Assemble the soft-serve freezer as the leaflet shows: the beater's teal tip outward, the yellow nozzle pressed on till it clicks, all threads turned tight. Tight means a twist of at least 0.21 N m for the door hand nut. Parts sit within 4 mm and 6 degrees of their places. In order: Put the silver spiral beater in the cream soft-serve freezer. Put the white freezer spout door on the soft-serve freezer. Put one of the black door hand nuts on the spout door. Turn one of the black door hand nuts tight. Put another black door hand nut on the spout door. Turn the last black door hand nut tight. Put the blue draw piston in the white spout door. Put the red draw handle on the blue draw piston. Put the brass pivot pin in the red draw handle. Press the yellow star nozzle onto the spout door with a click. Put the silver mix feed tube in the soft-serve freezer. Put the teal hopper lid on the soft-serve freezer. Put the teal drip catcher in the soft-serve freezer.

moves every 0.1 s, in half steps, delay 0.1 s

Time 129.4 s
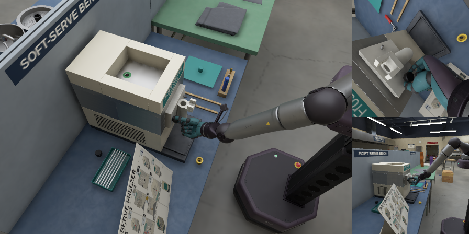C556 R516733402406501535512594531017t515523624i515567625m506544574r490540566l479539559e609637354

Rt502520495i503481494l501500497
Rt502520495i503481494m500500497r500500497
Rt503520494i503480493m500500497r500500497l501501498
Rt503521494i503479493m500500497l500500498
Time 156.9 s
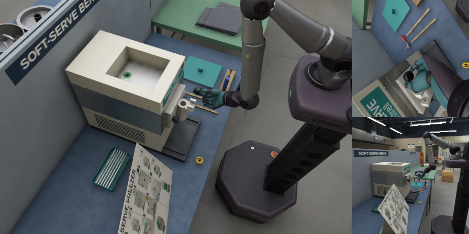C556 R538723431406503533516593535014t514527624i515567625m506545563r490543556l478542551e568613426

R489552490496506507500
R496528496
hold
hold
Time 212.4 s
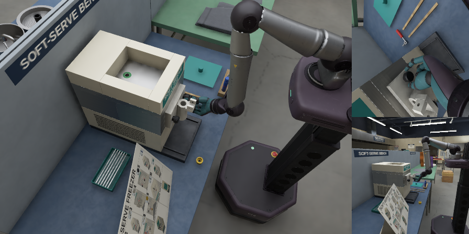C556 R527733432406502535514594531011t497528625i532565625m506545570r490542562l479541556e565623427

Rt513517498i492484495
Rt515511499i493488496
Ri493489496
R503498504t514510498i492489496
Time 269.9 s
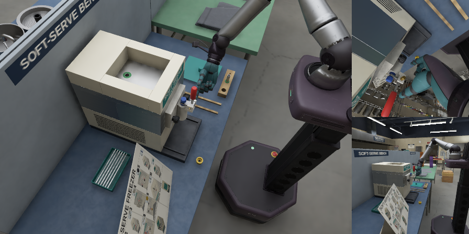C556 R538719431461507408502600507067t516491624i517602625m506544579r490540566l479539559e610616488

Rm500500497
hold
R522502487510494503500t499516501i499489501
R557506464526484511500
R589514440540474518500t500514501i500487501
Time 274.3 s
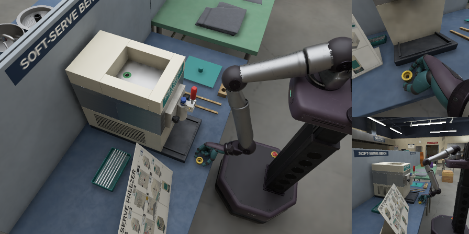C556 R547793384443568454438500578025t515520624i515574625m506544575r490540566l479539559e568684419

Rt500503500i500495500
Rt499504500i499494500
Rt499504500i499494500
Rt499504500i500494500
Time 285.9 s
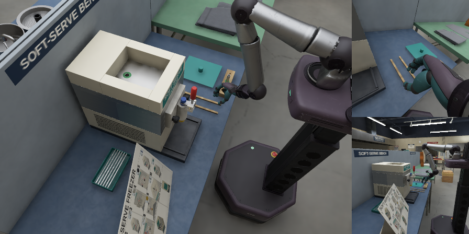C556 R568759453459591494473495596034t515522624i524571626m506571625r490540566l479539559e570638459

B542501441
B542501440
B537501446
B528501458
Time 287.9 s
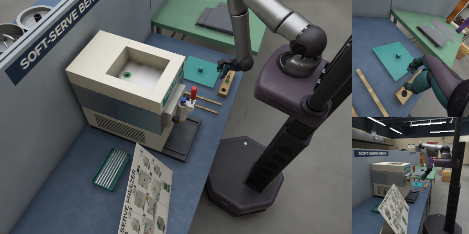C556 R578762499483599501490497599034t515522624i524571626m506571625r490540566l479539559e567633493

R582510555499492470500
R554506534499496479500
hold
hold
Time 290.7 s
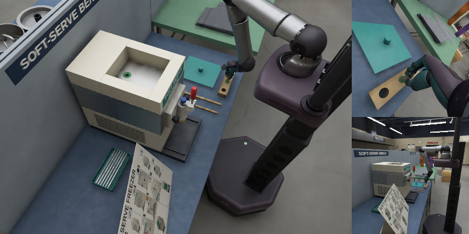C556 R592777508500600500485500599008t515533625i525555626m506556626r490540565l479539558e569645496

Ri498491497m499493497r500500497l501501498
Rr500500497l501500498
Rt502514496r500500497l500500498
hold
Rt503514496r500500497l500500498
hold
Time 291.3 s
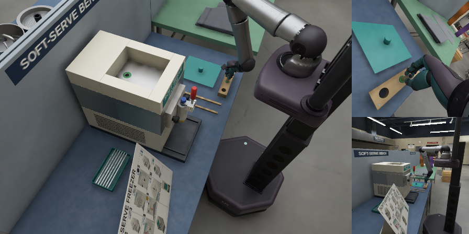C556 R592777508500600500485500599007t514533625i525554626m506555625r490540560l479540554e569645496

Ri497491497r500501498l500501498
hold
R501494498
R501470498i497491496m500495498r499501499l500501499
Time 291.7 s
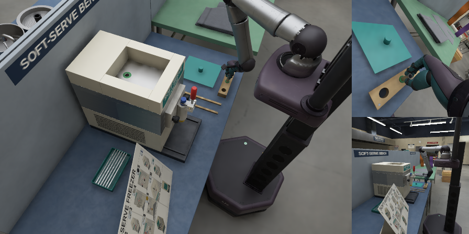C556 R592777508500600500485500599007t515533625i525554626m506555625r490541558l479541552e569645496

R501442498
R493416496497500501500
R482400491495500502500t503515495i497490496m500494497r500501499
R461388485489502504500
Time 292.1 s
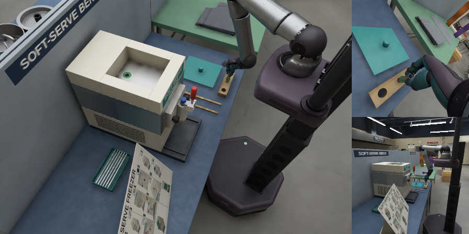C556 R591769507500600500485500599007t515533625i524554626m506555625r490541557l478542551e569638496

R442376477486502506500r500502499
R428370470480502508500t503516495i498489496
R422366467479502510500t503517494i498488495m500493497
R421364469479502510500t503519494i497487495
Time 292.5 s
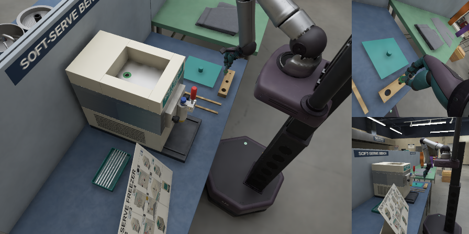C556 R583750504497600493486506599007t515533624i524554626m506555625r490543556l478542551e571612488

R421364469479502510500
R421366469478502509500
R420366468478500509500t503518494
R418366467477500511500
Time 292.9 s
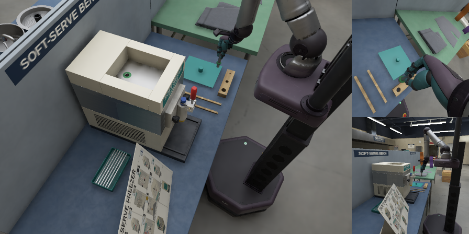C556 R569727499492598482487517598006t515534625i525554626m506555626r490543556l478542551e580585470

R415366468478500512500
R417368469476502512500
R415368468476502512500
R414370470476502512500
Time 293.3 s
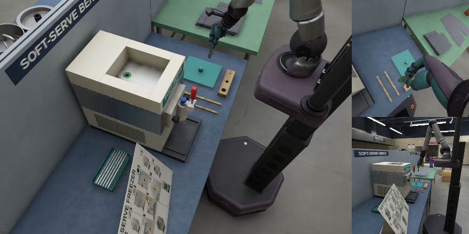C556 R555705493486594470486528595006t515533625i525554626m506555626r490543556l478542551e590570449

R414370470476502512500
R415374468477502511500
R415378464479502510500
R414386457483504507500
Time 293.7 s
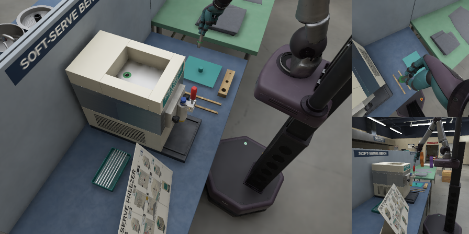C556 R540684487479588458485540590006t515533625i525554626m506555626r490543556l478542551e599565438

R411396450488504505500
R407410440494506499500
R405424427500506496500
R401442412508508488500
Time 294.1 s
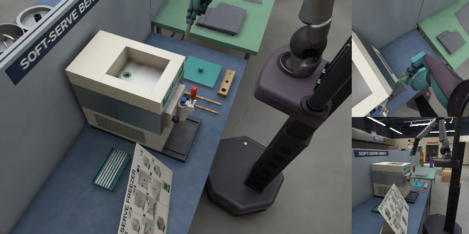C556 R525666479475584452486546588006t515533625i525554626m506555626r490543556l478542551e603563433

R399460399516508481500t504518494i496486494
R394482395522510478500
R391500396528510476500
R387522405531510478500
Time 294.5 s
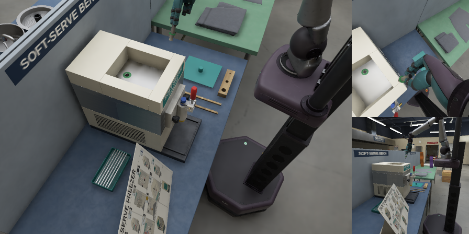C556 R508658464481589459494541591006t515533625i525554626m506555626r490543556l478542551e596566426

R386538415531510480500
R383558430530508484500
R383574443530508486500
R382586454530508489500
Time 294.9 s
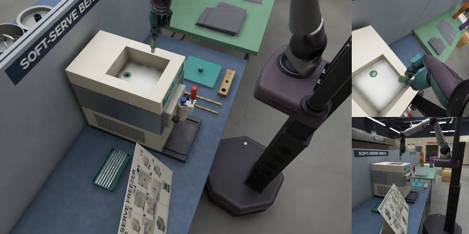C556 R489664450491597476504524597006t515533625i525554626m506555626r490543556l478542551e576577415

R383592461530508489500
R392586465527508491500
R409574472522506493500
R442548482515504497500
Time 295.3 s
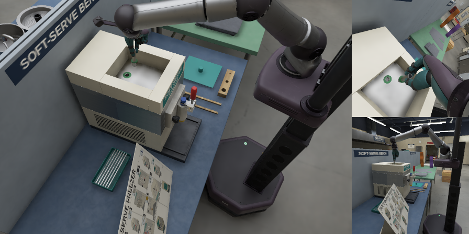C556 R469679443498600494510506599006t515533625i525554626m506555626r490543556l478542551e555600408

hold
R495506497
hold
hold
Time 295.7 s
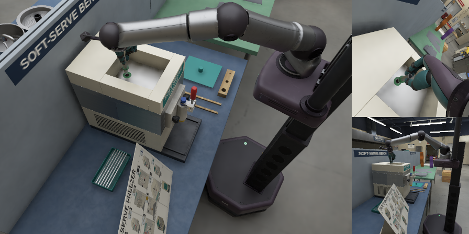C556 R461685441500600501512499599006t515533625i525554626m506555626r490543556l478542551e548613407

hold
R503500499
R504504500
R504510500
R504512500501500498500
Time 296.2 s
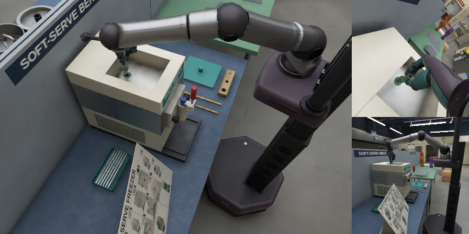C556 R461686441500600501512499599006t515533625i525554626m506555626r490543556l478542551e548614407

R505512498503500499500
R504512500
R504512500
R504514500
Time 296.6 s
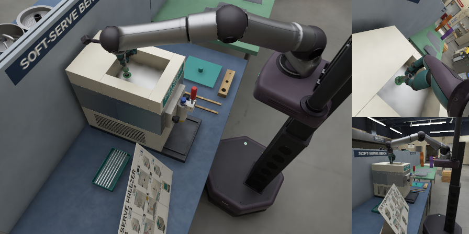C556 R461688441500600502512498599006t515533625i525554626m506555626r490543556l478542551e547615407

R504514500
R504514500
R504512500
R504512500
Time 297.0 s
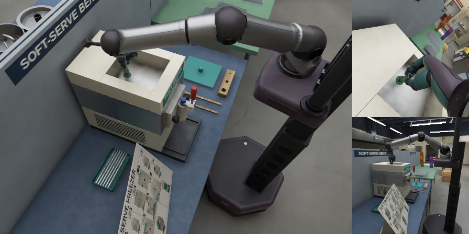C556 R461691441500600502512498599006t515533625i525554626m506555626r490543556l478542551e547616406

R504512500
R504512500
R504512502
R504514502
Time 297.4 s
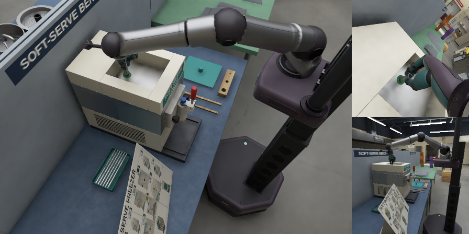C556 R461693441500600502512498599006t515533625i525554626m506555626r490543556l478542551e546617406

R504514502
R504512500
R504510500
hold
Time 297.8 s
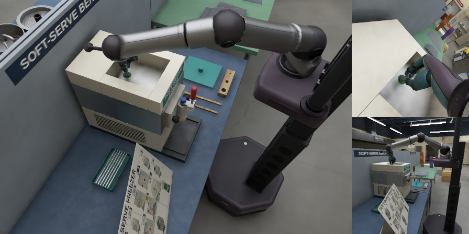C556 R461696441500600502512498599006t515533625i525554626m506555626r490543556l478542551e546618406

hold
R504498500
Rt505517494i495485493m500494497
hold
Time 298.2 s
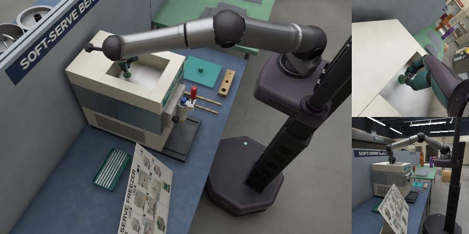C556 R462696441500600502512498599006t515533625i525554626m506555625r490543556l478542551e546618406

hold
Ri498485494
R502498501
Rt502511497i498491497m500497499
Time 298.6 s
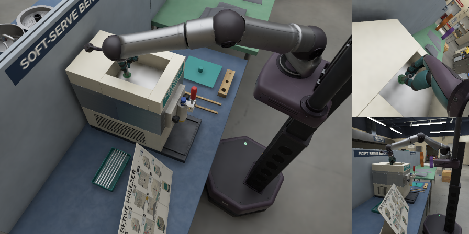C556 R462696441500600502512498599007t516533625i525554626m507555625r490543556l478542551e546618406

Rt500502500i497498500m500499500
Rt499498500i497503500m500502500
R504500500t500496500i499505500m500504500
Rt500493499i499510499m500510499r500499501l500499501
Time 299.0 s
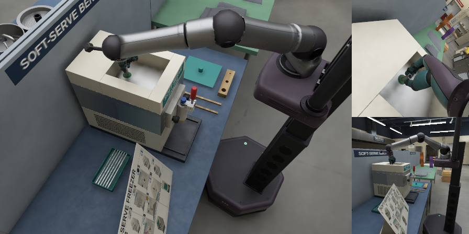C556 R461696441500600502511498599011t516530625i523556627m507556626r490543556l478542551e546618406

Rt500492499i500512498m499511499r500500503
Rt500498500i500508499m500507500r500499505l501498505
Rr500497505l501499504
R504488502t500503500r500498506l501498504
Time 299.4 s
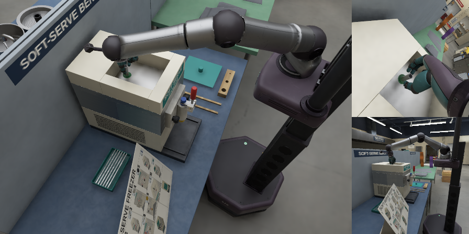C556 R462696441500600502512498599028t516524624i523567625m506567625r490542560l478540554e546618406

R504466502i500499500l500500504
R504442502r500500502l500500504
R504428500r500500502l500500502
R504434500i501500500
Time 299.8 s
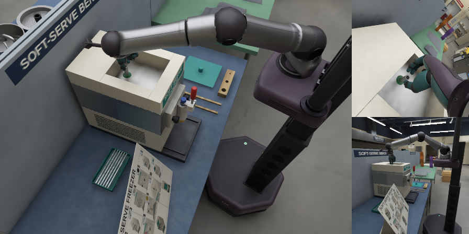C556 R462690441500600502511498599025t516527624i523566625m507567625r490540564l478539559e547616406

R504456500
Rl501500500
hold
hold
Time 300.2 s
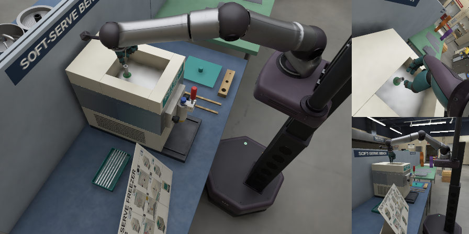C556 R462683441500600502511498599025t516527624i524566625m507567625r490540566l479539559e548613407

hold
hold
hold
R504496502
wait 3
R532472534498488504500t499496500i500504500m500504500
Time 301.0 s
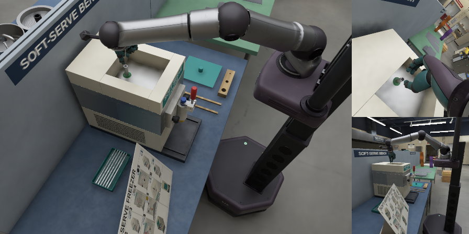C556 R462683441500600502511498599025t516527624i524566625m507567625r490540566l479539559e548613407

R560450568496476504500t499490500i500510500m500510500
R584432594495468506500
R595434600492464507500t500494500
R597450596492464507500
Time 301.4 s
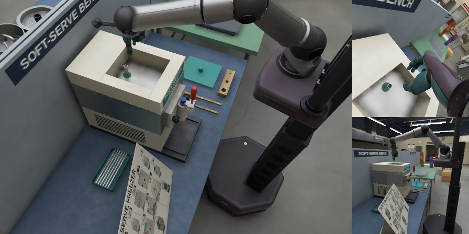C556 R470676451498600499499501600043t515518624i524576625m507576625r490540566l479539559e556599408

R598472590493464505500
R602500581495466506500
R603524575495468506500
R607548568495468506500
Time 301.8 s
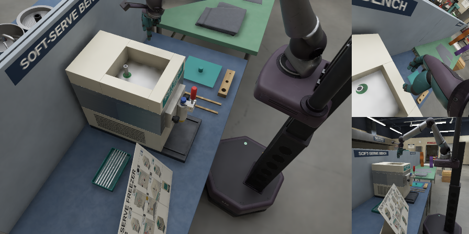C556 R486672466495600494478505597045t515517624i524576625m507577625r490540566l479539559e571581415

R610568562495468506500
R607584559496470504500
R603592559496470504500
R594598561498470504500
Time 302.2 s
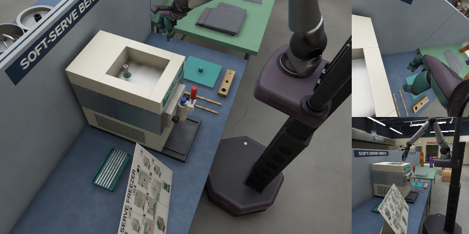C556 R503684477493599490461507592045t515517624i524576625m507577625r490540566l479539559e579574422

R589602563499472502500
R584608565502472501500
R577612566502472501500
R571614567504472502500
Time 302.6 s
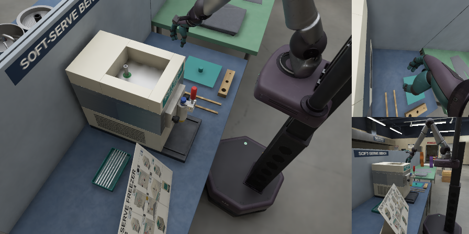C556 R517701487495599489446506584045t515517624i524576625m507577625r490540566l479539559e575576434

R568616570504472500500e436574591
R565618571506472501500e432588589
R563620570506472501500e434600590
R563620570506472501500e444610593
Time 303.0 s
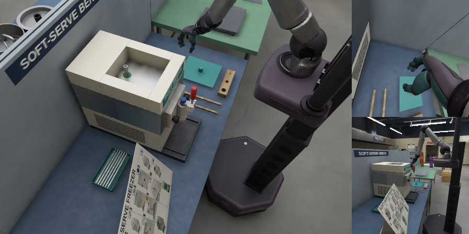C556 R528721499496600491433504574045t515517624i524576625m507577625r490540566l479539559e565587449

R562620572507472499500e454620595
R563620570507474499500e466624595
R563620570507474499500e477628594
R563620570507474499500e490632591
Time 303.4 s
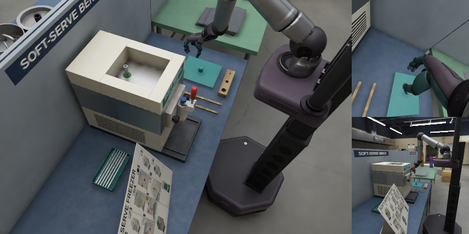C556 R537741511498600494422502562045t515517624i524576625m507577625r490540566l479539559e557606465

R563620570507472499500e502634589
R562620572506472501500e515636586
R561618569506472501500
R554608561504476500500
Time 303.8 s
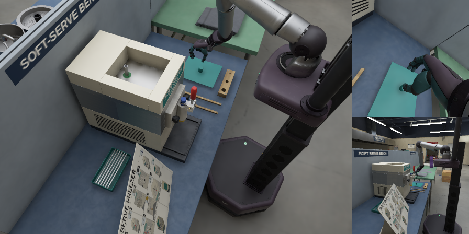C556 R547761524499600498413501549045t515517624i524576625m507577625r490540566l479539559e556628480

R546590550504480500500
R531558531504486500500
hold
R506508505
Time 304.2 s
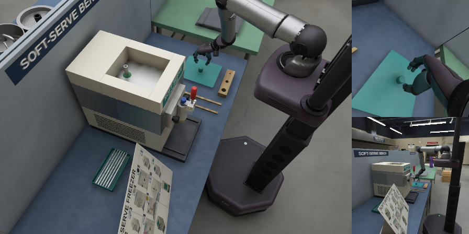C556 R554776532500600500408500539045t515517624i524576625m507577625r490540566l479539559e561645490

hold
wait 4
R499500497
hold
hold
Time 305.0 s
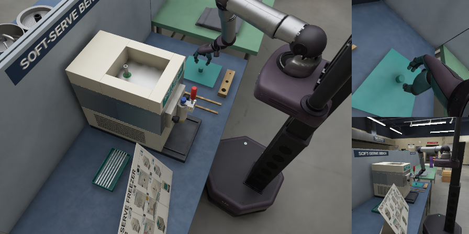C556 R554776532500600500408500538045t515517624i524576625m507577625r490540566l479539559e562647490

hold
R500518496
R501536494500502500500
R503546495
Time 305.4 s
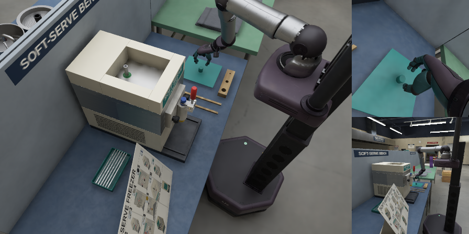C556 R554778532500600500408500538045t515517624i524576625m507577625r490540566l479539559e562647490

R502544496
R503542499
R501540498t500505500i500495500m499495500
R501528498
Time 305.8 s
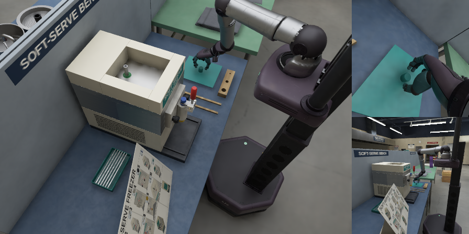C556 R554785532500600500408500539045t515517624i524576625m507577625r490540566l479539559e563654491

R501516498t500505500m500495500
R500506500500500500500t500504500i500496500m500495500
Rt500504500i500496500m500495500
R503500499i500496500m500495500
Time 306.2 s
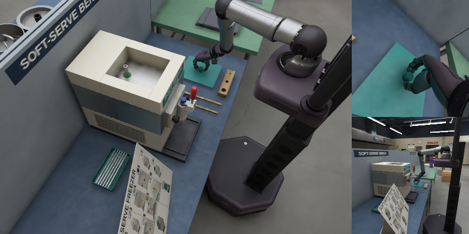C556 R554789532500600500408500539032t515523624i524570625m506570625r490540566l479539559e563658491

Rt500504500i500496500m500495500
Rt500504500i500496500m500495500
Rt500504500i500496500m500495500
Rt500499500i500495500m500499500
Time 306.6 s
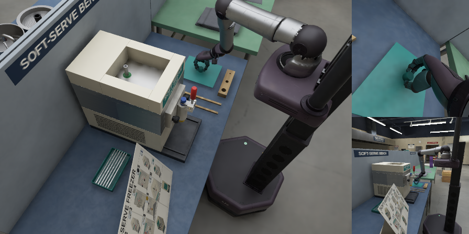C556 R554789532500600500408500539023t515526625i524565625m506564626r490540566l479539559e564658491

Rt500506499i499498500m500497499
Rt501516496i498494498m500493497r500500498l500501498
Rt502524492i498491496m500490495r500500497l500500497
Rt502518494i499493497m500492496
Rt502519494i499491497m499490496r500500497l501500498
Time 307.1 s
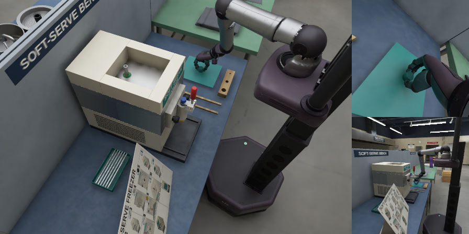C556 R554789532500600500408500539020t515528624i524564625m507563625r490540563l479539557e564658491

Ri499490497r500500497l501501498
Rt502519494l501501498
R501482498t502520494r500500497l500500498
R501454498t502521494i498490497m500490496l500500498e487462491
R495420497m500489496r500501497l500500498
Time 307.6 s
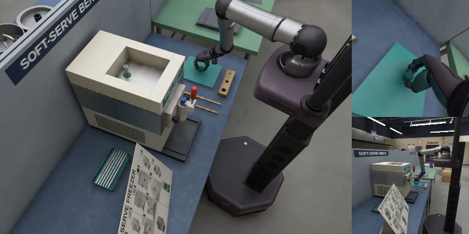C556 R554788531500600500408500539020t515528624i524564625m506563625r490540560l479540554e564657491

R485390495t502522493i498489497l500501498
R475372492500502500500t502524492i498488497m500488495
R465358489t503525491i498487496m500487494r500501499
R458352485500504500500l500501499e485364450
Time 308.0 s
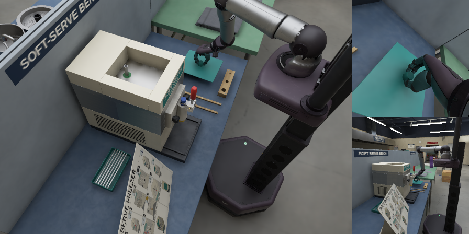C556 R552773531500600500408500539020t515529624i524564625m506563626r490541557l479541552e560643488

R456346485r499501499e493362443
R454346484498504499500t502525491r499501499e504364439
R454344484498504499500e515364436
R454346484e525370432
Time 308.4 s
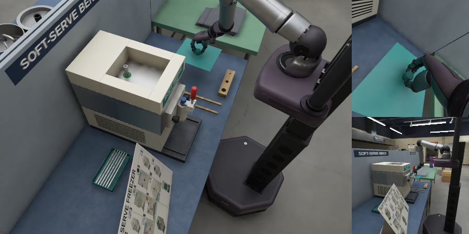C556 R545748529500600501409500541020t516529624i525564625m507563625r490542556l478542551e559620479

R454344485500504500500
R455344486
R455344486500504500500
R456346485
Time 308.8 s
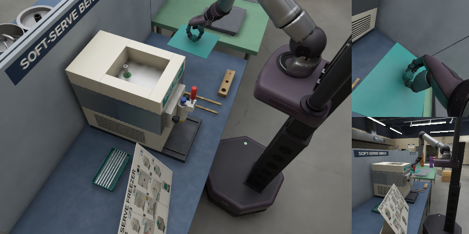C556 R537723526500600500410500543020t516529624i525564625m507563625r490542556l478542551e564599468

R454346485500504500500e546416422
R454344485e540428417
R455344486500504500500
R455344486
